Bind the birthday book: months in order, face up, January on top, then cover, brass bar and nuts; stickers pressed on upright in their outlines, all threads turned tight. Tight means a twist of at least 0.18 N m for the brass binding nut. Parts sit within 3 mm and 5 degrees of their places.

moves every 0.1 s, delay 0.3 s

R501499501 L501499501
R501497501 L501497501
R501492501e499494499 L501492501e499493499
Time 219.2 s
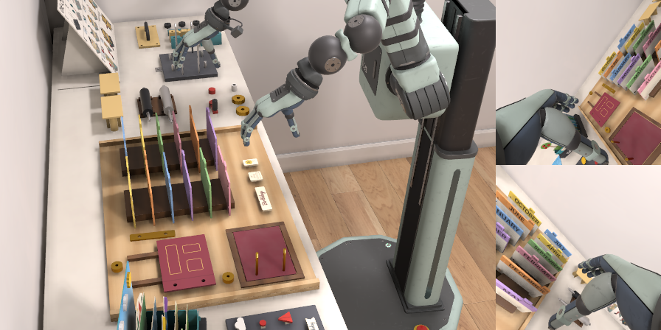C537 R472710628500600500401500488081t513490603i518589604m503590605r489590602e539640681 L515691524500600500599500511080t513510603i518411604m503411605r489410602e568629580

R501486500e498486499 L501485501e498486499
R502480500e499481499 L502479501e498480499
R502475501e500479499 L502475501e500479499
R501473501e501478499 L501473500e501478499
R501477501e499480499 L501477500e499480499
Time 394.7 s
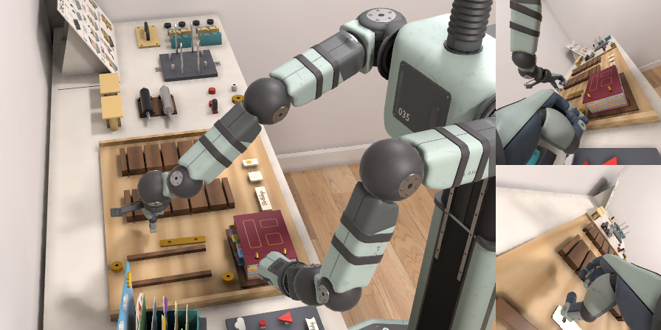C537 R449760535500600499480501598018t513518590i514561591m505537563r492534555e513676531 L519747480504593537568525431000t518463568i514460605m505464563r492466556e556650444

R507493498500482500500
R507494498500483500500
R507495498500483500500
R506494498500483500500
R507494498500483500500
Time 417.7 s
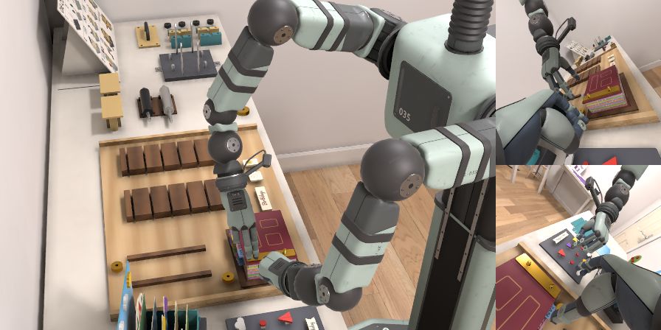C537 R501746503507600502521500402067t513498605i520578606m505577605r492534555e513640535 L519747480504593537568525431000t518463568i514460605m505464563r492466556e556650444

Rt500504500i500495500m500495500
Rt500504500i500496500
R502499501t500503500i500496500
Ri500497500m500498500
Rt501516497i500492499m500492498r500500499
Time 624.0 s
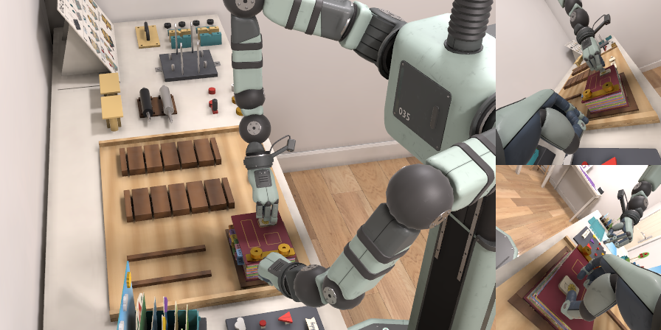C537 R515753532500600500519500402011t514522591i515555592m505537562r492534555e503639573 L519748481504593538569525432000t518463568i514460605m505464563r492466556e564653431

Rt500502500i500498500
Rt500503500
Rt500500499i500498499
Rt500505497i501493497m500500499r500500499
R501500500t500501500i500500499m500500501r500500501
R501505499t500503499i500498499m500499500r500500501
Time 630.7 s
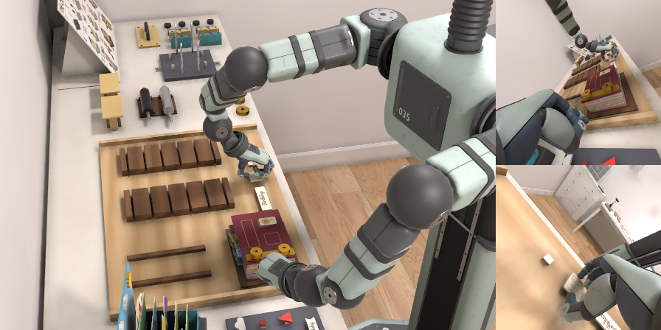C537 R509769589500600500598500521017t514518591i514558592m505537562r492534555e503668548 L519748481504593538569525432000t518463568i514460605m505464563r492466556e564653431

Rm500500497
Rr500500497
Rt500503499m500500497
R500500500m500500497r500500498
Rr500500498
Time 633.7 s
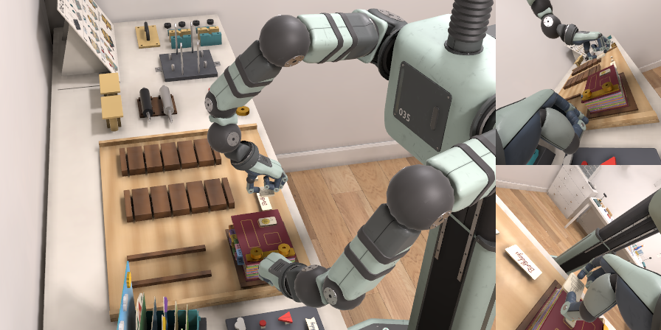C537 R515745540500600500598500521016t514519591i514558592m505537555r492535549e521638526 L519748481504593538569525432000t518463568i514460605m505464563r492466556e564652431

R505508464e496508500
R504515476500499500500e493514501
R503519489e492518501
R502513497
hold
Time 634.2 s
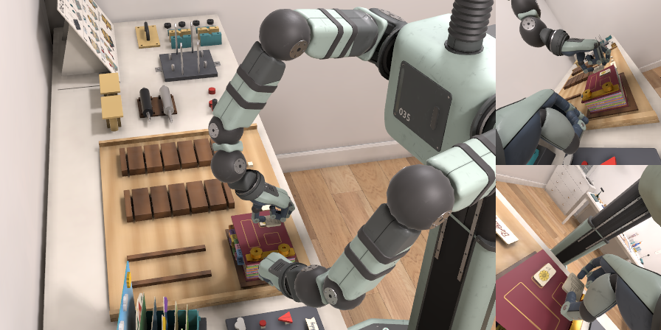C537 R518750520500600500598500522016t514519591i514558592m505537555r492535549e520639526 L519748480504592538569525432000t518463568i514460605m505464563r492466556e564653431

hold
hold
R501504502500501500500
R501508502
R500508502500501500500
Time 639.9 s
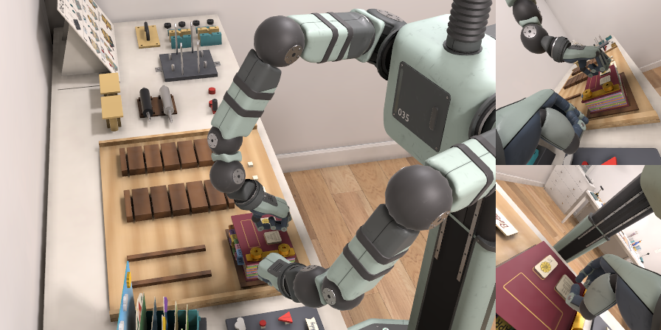C537 R517747520500600500598500521007t514526590i515554591m506537561r492534555e520637527 L519748481504593538569525432000t518463568i514460605m505464563r492466556e564652431

R497497545t500498500
R497498552
R497499555
R496500554
R496503552501499500500
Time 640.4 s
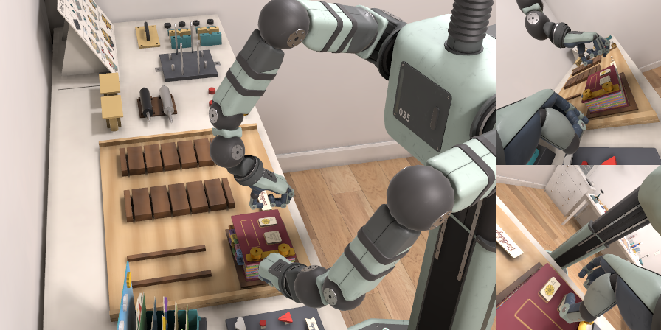C537 R516743535500600499598500520021t514516591i513562592m506537562r492534555e519633531 L519748481504592538569525432000t518463568i514460605m505464563r492466556e564653431

R496508547
R498515537
R499522523
R500527512
R501527504
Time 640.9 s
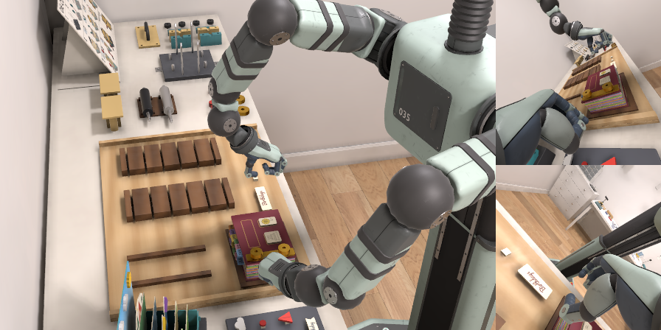C537 R514745562500600500598500521021t514516591i513562592m506537562r492534555e513638537 L519748481504593538569525432000t518463568i514460605m505464563r492466556e564653431

R502521500
hold
hold
R501499500
hold
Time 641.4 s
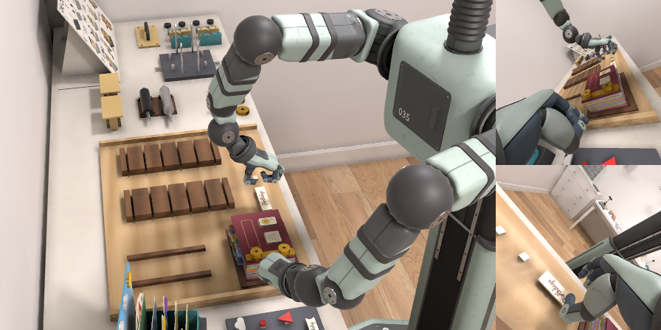C537 R513758567501600500598499521021t514516591i513562592m506537562r492534555e508648539 L519748481504593538569525432000t518463568i514460605m505464563r492466556e564653431

R501505500
R501515501
R501521501
R501520501
R501516500
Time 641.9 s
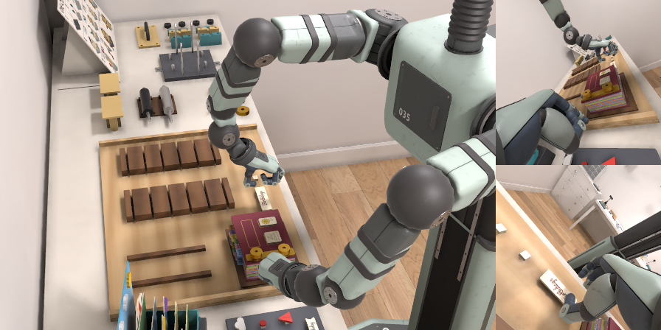C537 R513760567500600500598500521021t514516591i513562592m506537562r492534555e508651539 L519748481504593538569525432000t518463568i514460605m505464563r492466556e564653431

R501512500
R501507500
hold
hold
Rt500502500i500498500
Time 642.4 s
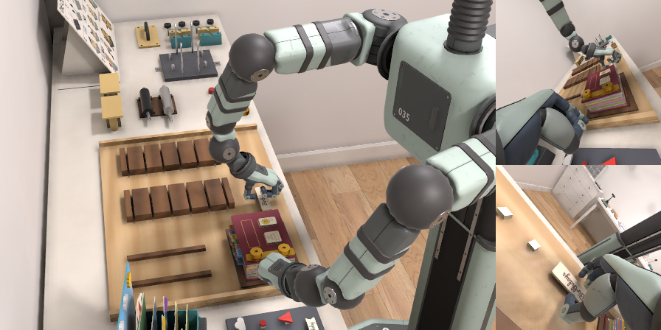C537 R513769567500600500598500521021t514516591i513562592m506537562r492534555e506658541 L519748481504593538569525432000t518463568i514460605m505464563r492466556e564653431

Rt500505500i501495500
Ri501495500
Rt500504500i501495500
Ri500495500
Rt500502500i500495500
Rt501502500i500499500
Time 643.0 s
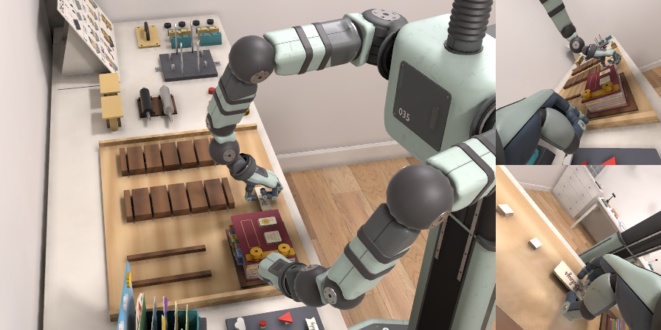C537 R513769567500600500598500521013t514521591i515557592m506537562r492534555e506658541 L519748481504593538569525432000t518463568i514460605m505464563r492466556e564653431

Rt501503499
Rt500500499i500498499
Rt500501499i501495498m500500499
Rt500502499i501493497m500500497r500500497
Ri501494498
Rt500503499m500500497
Rm500500497r500500498
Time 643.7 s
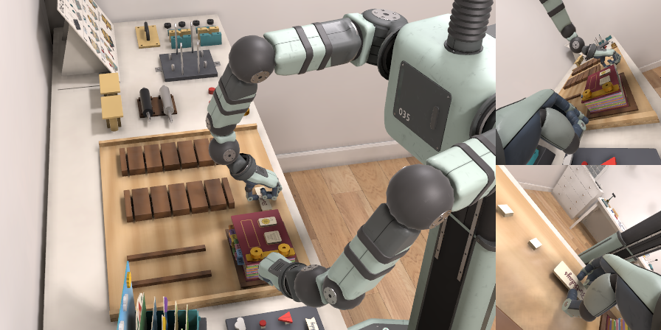C537 R513769567500600500598500521011t514523590i514555592m506537562r492534555e506658541 L519748481504593538569525432000t518463568i514460605m505464563r492466556e564653431

Rr500500498
Rm500500497r500500498
R500496501
R500492501m500500498r500501498
R501490500
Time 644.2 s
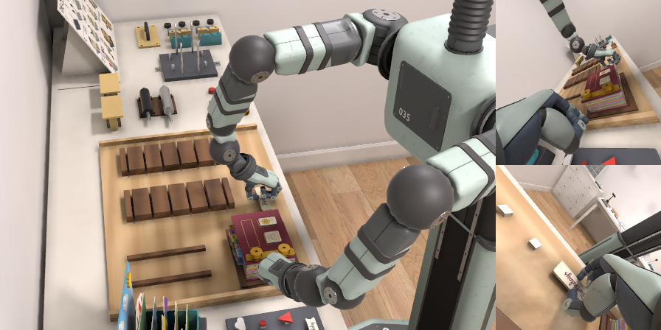C537 R513769567500600500598500521010t514523590i514555592m506537557r492534551e506658541 L519748481504593538569525432000t518463568i514460605m505464563r492466556e564653431

R502490500
R502489500
R501486500
R501477500
R500466499e507470498
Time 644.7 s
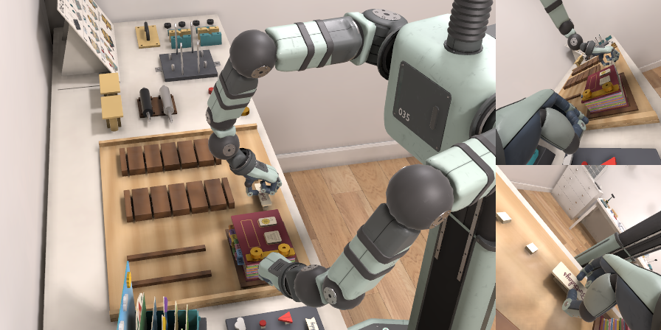C537 R513764567500600500598500521010t514523591i514555592m506537555r492535549e507654540 L519748481504593538569525432000t518463568i514460605m505464563r492466556e564653431

R500460494e510465498
R499462487
R496474473
R493489461
R491497456
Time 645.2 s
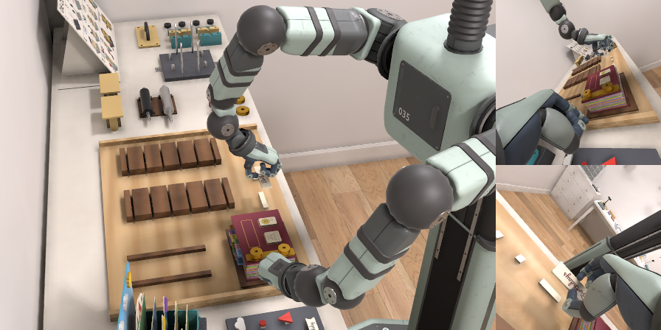C537 R513747564500600500598500521010t514523591i514555592m506537555r492535549e512638538 L519748481504593538569525432000t518463568i514460605m505464563r492466556e564652431

R492500456
R493500455
R493500456
R493503458500500500500
R494508462
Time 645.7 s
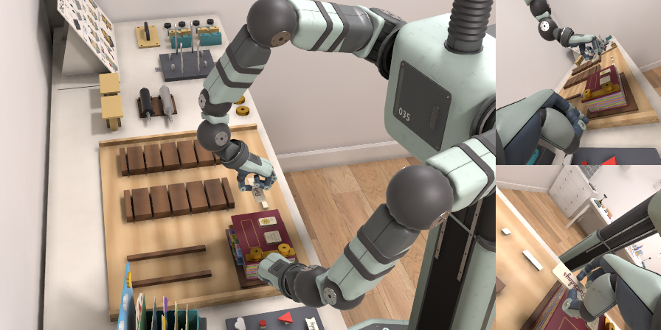C537 R508744541500600500598500521010t514523591i514555592m506537555r492535549e515636534 L519748481504593538569525432000t518463568i514460605m505464563r492466556e564653431

R496515475
R498519488
R500513496
R501504500
hold
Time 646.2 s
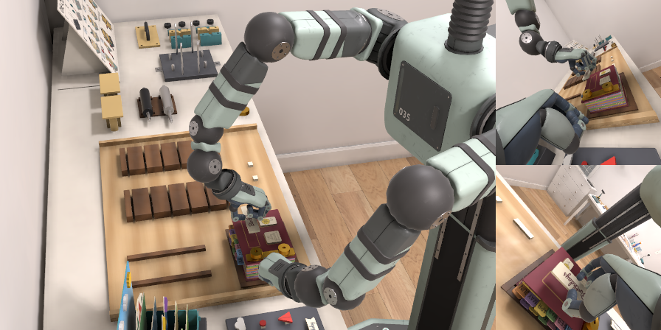C537 R505750524501600501598499521010t514523591i514555592m506537555r492535549e513644532 L519748481504593538569525432000t518463568i514460605m505464563r492466556e564652431

hold
hold
hold
R502505500
R503509500
R503509500
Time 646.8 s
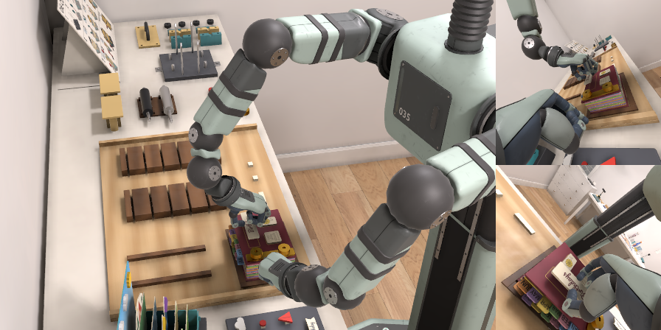C537 R505752524500600501598499521010t514523591i514555592m506537555r492535549e513645532 L519748481504593538569525432000t518463568i514460605m505464563r492466556e564652431

R501507501
R501506501
R501504501t500502499i501496499m500501499r500501499
R501502501t500501500i500499500m500500499r500501500
Rt500499500i500501500m500499500r500499500
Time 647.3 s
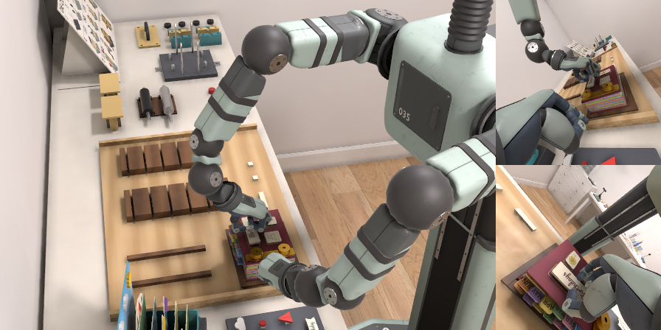C537 R506756524501600501598499522010t514523591i514555592m506537555r492535549e512649532 L519748481504593538569525432000t518463568i514460605m505464563r492466556e564652431

Rm500499501r500499501
Rt500498500i500502500
hold
Rt499496500i499503500
Rt499498500i499504500m500500503r500500503
Rt500499500i500503499m500500505r500499504
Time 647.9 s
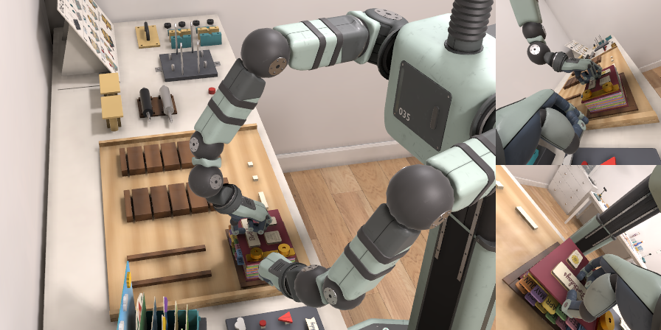C537 R506757524500600500598499521013t514521591i515556592m506536555r492535549e512650532 L519748481504593538569525432000t518463568i514460605m505464563r492466556e564652431

Rm500500505r500499505
R501498500m500500504
R500492501r500500502
R500486501r500500501
R500488501m500501501
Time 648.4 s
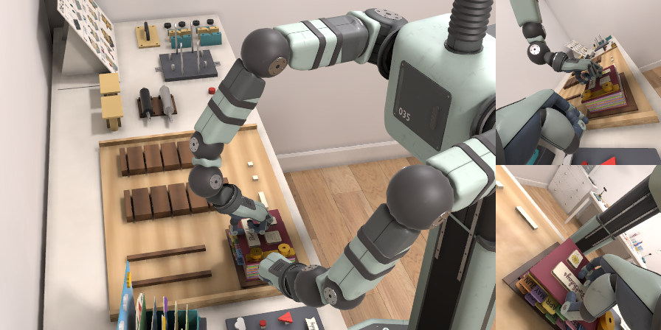C537 R506756524501600500598499521016t514519591i514560591m506536561r492533554e512650532 L519748481504593538569525432000t518463568i514460605m505464563r492466556e564652431

Rr500500501
hold
hold
Rt500504500i500497500
Rt500505500i500495500
